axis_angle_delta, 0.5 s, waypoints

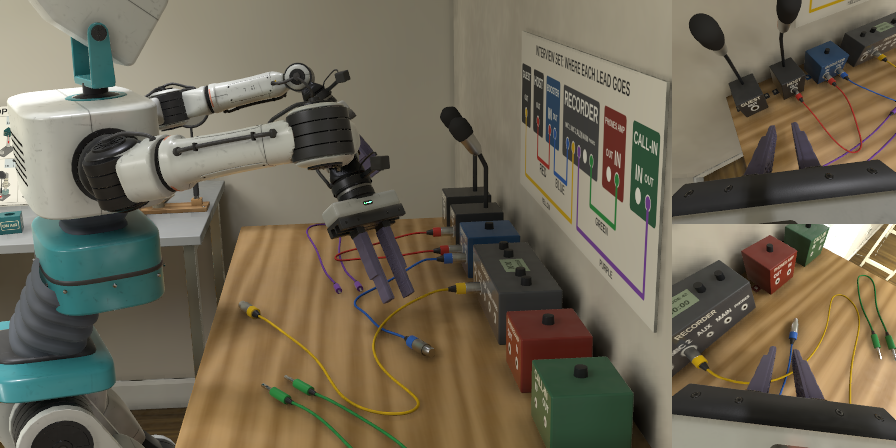R 456 -326 72, 10 -58 -81, -99 -16 -1, 30. L 684 189 154, 46 -45 -76, -70 -72 1, 29. Base. Camera -215 -1595 598, 39 88 -27, 91 -42 -4

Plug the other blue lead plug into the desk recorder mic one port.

right position: -1.2 -1.3 -0.5; rotation: -0.03 0.12 -0.99 4.0
left position: 0.0 0.0 0.0
